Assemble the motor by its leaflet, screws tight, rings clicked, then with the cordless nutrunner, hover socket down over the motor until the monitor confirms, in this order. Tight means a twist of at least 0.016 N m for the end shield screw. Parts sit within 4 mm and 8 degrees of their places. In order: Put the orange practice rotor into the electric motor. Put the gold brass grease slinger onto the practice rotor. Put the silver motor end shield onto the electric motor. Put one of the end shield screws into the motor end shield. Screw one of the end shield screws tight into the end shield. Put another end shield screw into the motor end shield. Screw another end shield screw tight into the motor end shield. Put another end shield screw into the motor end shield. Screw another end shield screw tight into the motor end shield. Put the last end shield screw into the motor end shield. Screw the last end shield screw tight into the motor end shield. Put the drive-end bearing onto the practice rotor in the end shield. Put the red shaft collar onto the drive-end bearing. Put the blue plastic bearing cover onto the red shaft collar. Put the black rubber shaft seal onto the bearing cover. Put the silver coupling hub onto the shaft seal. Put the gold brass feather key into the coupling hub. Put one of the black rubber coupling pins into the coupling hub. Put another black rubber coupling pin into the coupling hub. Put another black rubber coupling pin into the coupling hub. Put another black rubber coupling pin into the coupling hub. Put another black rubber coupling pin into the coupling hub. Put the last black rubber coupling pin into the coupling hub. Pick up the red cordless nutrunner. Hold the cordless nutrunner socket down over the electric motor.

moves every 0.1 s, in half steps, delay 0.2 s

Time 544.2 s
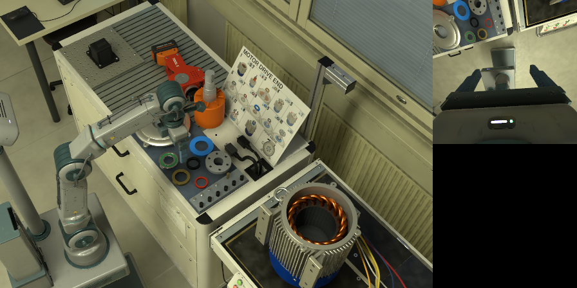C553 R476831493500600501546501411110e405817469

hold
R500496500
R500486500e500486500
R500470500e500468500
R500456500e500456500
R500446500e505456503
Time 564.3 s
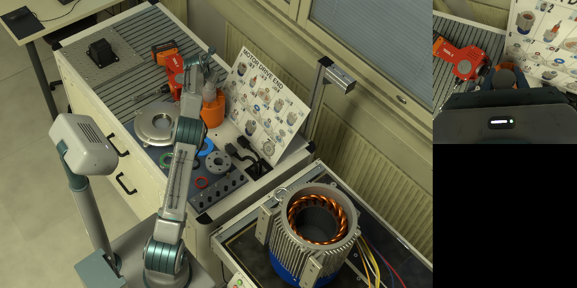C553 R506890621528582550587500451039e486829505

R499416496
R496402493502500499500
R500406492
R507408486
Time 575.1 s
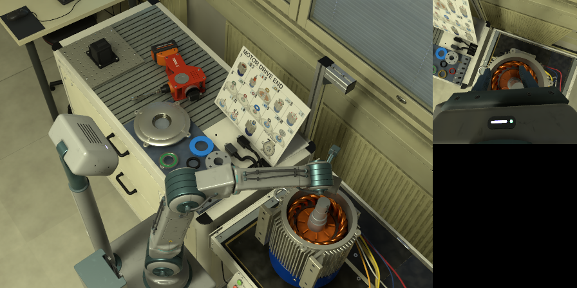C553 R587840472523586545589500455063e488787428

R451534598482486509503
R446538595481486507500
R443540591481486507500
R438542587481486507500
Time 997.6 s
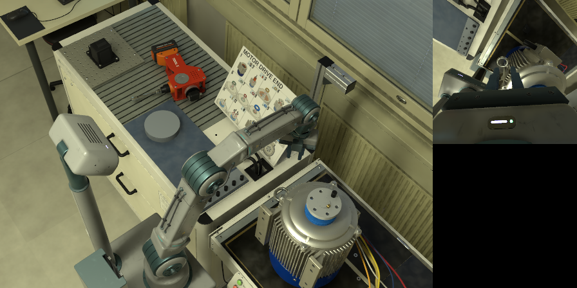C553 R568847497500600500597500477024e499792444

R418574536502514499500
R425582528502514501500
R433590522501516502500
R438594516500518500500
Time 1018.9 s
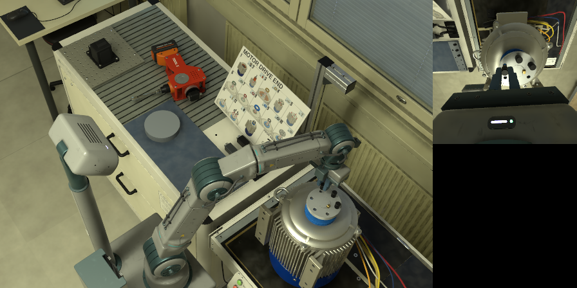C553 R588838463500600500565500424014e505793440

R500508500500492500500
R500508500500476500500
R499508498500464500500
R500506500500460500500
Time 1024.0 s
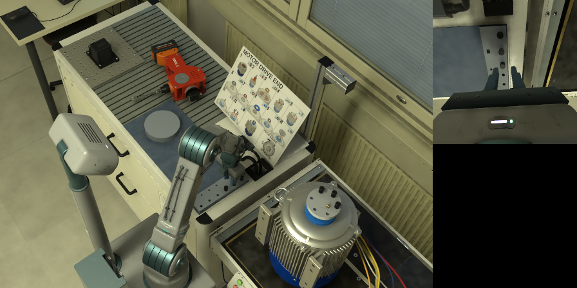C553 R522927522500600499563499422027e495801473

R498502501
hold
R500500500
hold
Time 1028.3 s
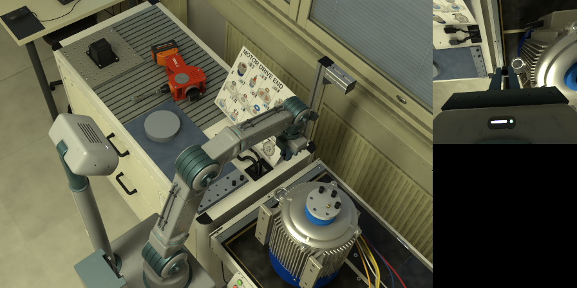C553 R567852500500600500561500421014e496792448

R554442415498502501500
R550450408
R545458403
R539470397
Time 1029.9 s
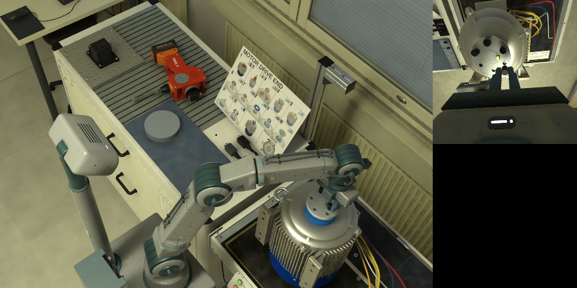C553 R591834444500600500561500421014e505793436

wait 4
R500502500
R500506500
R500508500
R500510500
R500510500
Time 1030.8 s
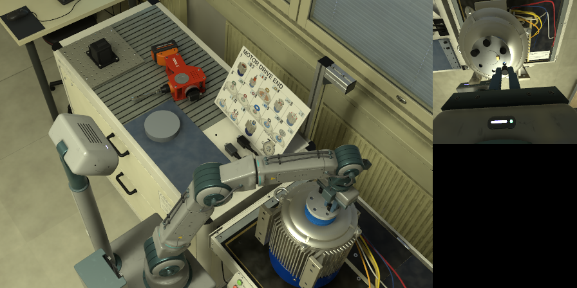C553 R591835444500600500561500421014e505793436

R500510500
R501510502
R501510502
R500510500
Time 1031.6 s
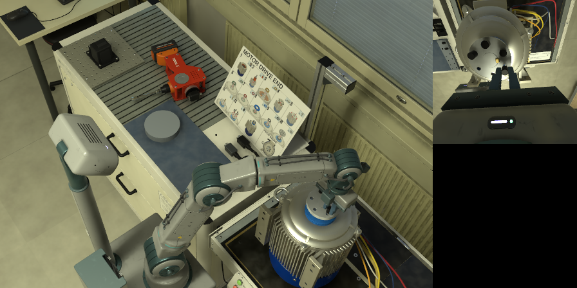C553 R591840444500600500561500421014e505792436

R499506498500460500500
R500508500500460500500
R500508500500460500500
R500506500500460500500
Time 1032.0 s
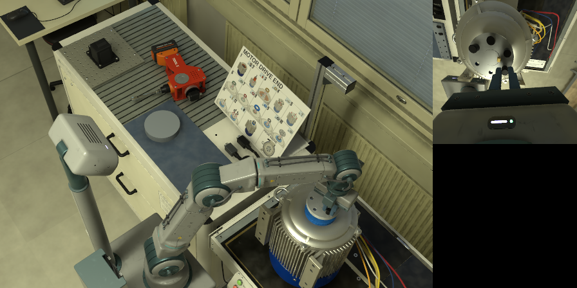C553 R591841444500600500579500439014e504792435

R500506500500460500500
R500504500500460500500
R500502500500460500500
R500502500500468500500
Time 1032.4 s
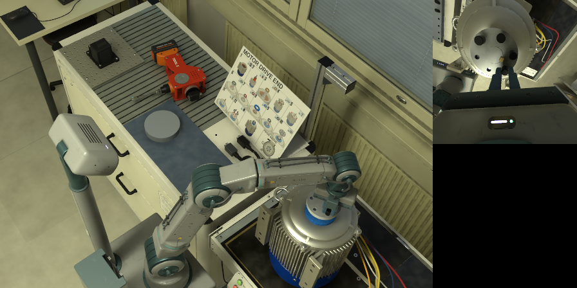C553 R591843444500600500593500464014e504792434

R500500500500484500500
hold
hold
R500500500500500500500
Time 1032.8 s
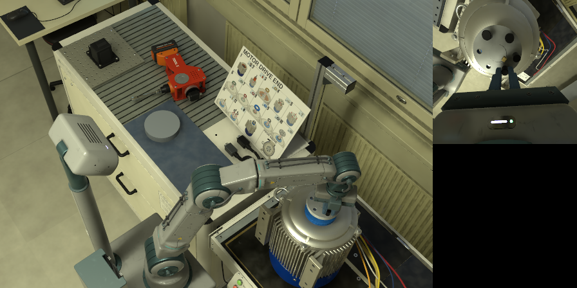C553 R591843444500600500598500482014e504792434

R500500500500500500510
hold
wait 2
R500496500
R500482500
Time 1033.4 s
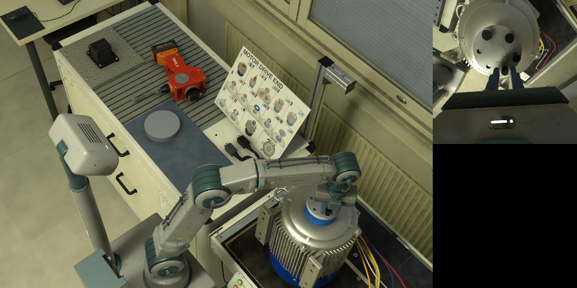C553 R591843444500600500598500482024e504792434

R498468507
R490462532
R481468563500502500500
R470480589500504500500
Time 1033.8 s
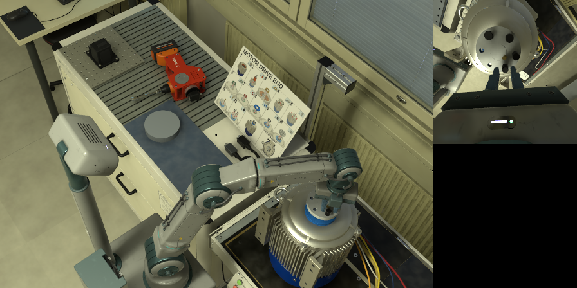C553 R590838445500600500598500482024e504792434

R460494601500504500500
R453504605500506500500
R451512606500506500500
R448522602500508500500
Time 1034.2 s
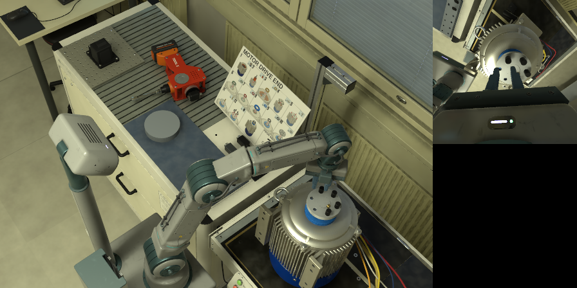C553 R584835463500600500598500479024e502792437

R445530599502508499500
R443540591502510499500
R442548586501510502500
R440556580501512502500
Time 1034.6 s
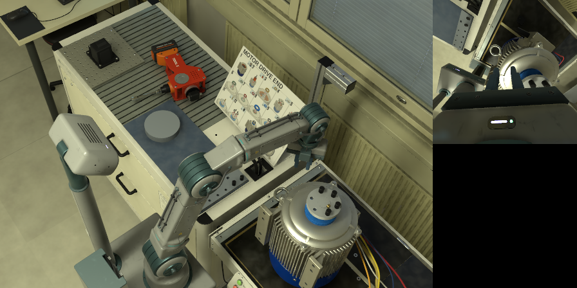C553 R573840484501600500596499474024e497791442

R440564578500512500500
R440570570502512499500
R442576563502514499500
R448584553500516500500
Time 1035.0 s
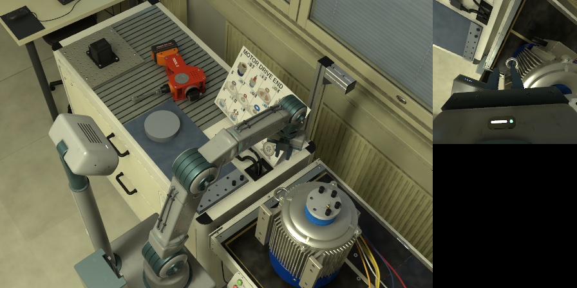C553 R560852501500600499594500465024e493790445

R453592548500516500500
R457600540502518499500
R460602535502520499500
R461602533500522500500
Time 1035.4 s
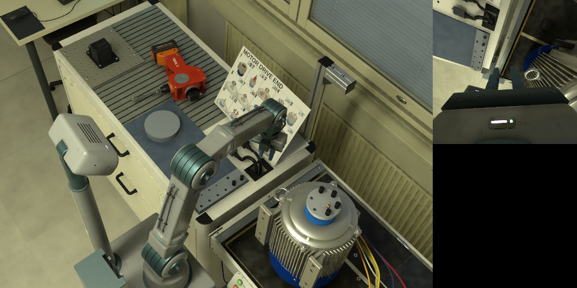C553 R550871512500600500589500455024e492791449

R461604533501522502500
R463606531502522499500
R462604529502522499500
R460604527500522500500
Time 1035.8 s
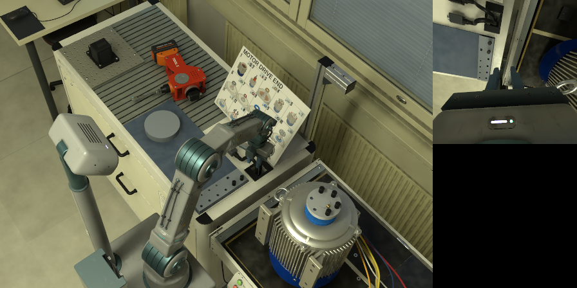C553 R542892519500600500581500441024e495793456

R460604529500522500500
R460604527500524500500
R461598525502522499500
R470576518502516499500
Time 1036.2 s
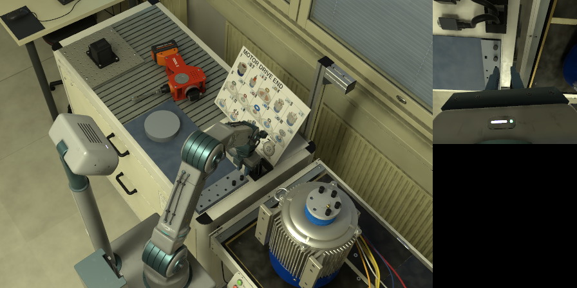C553 R534914525500600499570499429024e498799466

R481550513502512499500
R489526507
R495512503
R498504501500500500500
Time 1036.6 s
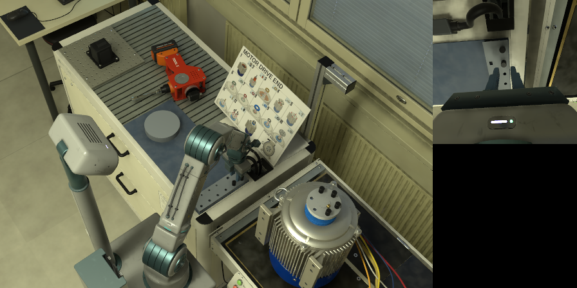C553 R528929528500600500561500421024e499805476

hold
hold
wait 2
R500514500
R500528500
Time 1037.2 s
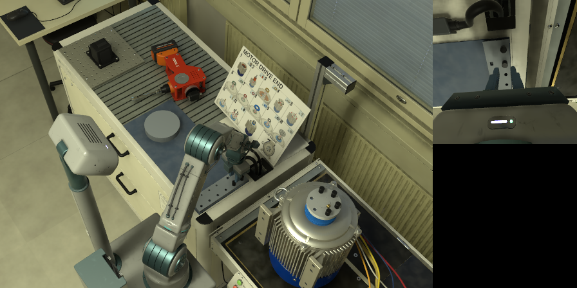C553 R527930529500600500561500421024e499806478

R501540498
R501538498
R500530500
R500520500
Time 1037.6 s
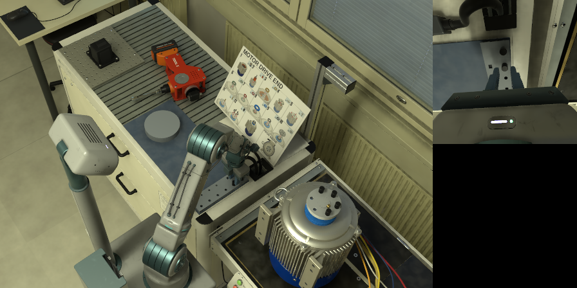C553 R528936528500600500561500421024e501808480

hold
hold
R500500500
R500500500500500500476
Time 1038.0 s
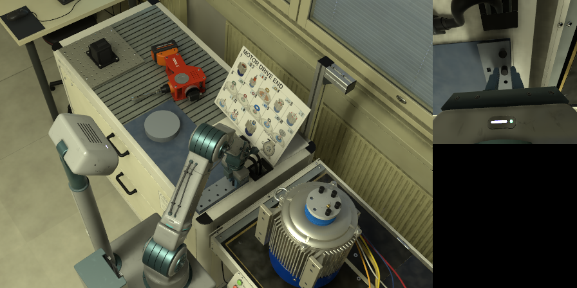C553 R528939528500600500561500421024e502811483

hold
hold
hold
hold
R500500500
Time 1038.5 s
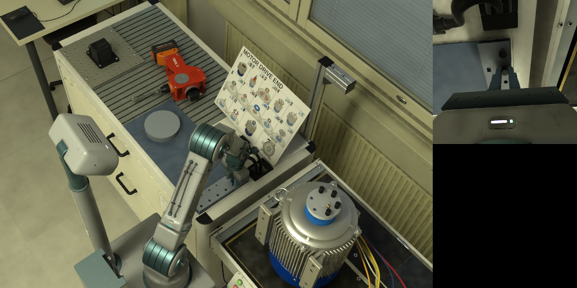C553 R528939529500600500561500421014e502811483

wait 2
R500484500
R500466500
R503448497
R509434494
R524420488
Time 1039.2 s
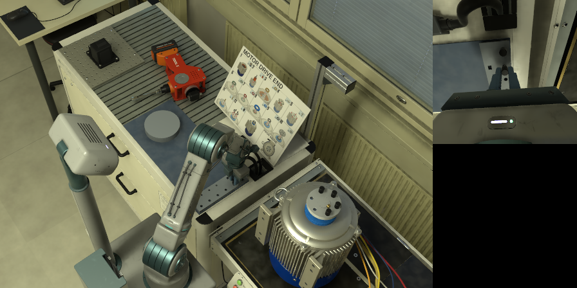C553 R528935528500600500561500421014e501809481

R534410481
R543402474
R546398469
R547396467
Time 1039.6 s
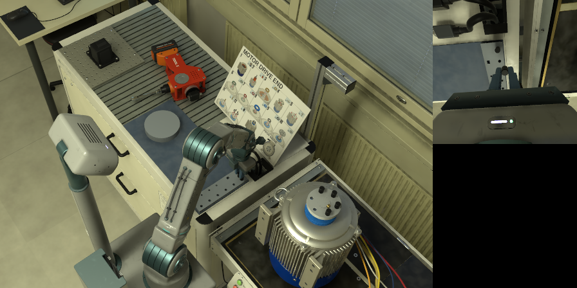C553 R533918525500600500561500421014e499802472

R547396467
R547396467
R547398465
R546398461498502501500
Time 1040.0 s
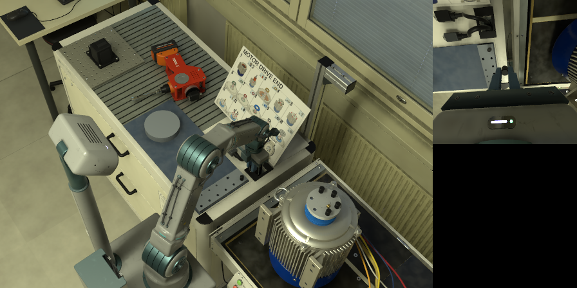C553 R542896519500600501561500421014e496795460

R543398460
R545400457
R546402455
R545404451
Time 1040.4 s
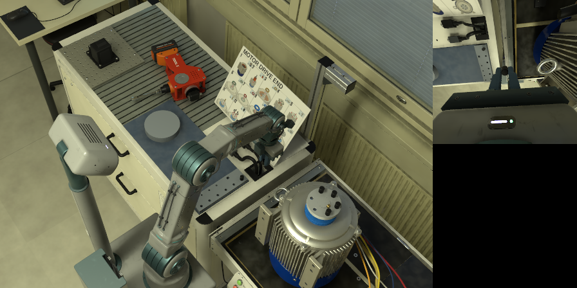C553 R552875511500600500561500421014e493792452

R546406447
R549416435
R553428426
R553434418
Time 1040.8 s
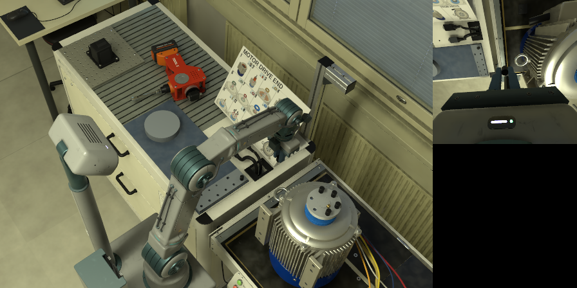C553 R561855500500600500561500421014e492790447

R549436413
R546440409
R543444406
R538452401
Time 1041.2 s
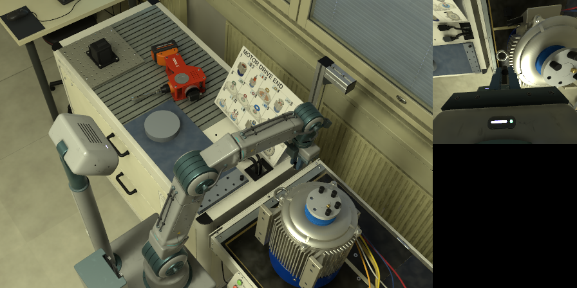C553 R572841483500600500561500421014e494790443

R533464398
R524484417
R514504445
R506512476
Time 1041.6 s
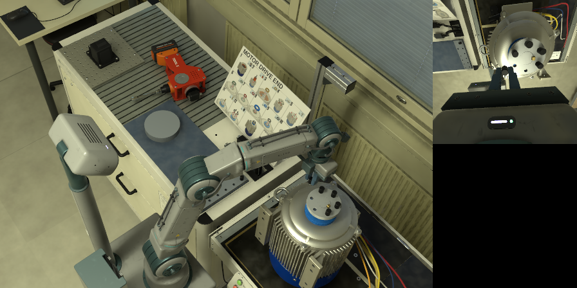C553 R579832462500600500561500421014e497790439

R502512491
hold
R500504500
hold
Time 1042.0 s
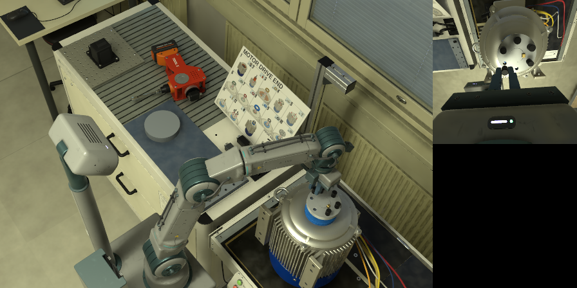C553 R580834457500600500561500421014e497790437

hold
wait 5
R500502500
R500506500
R500508500
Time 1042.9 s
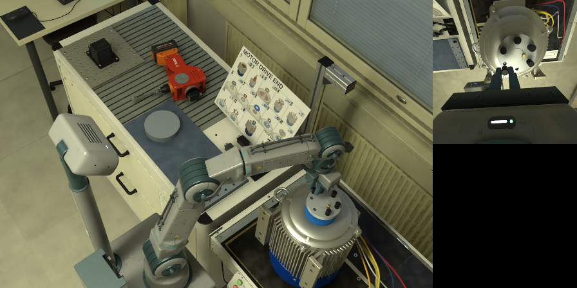C553 R580834457500600500561500421014e497790437

R500510500
R500512500
R498512501
R498510501
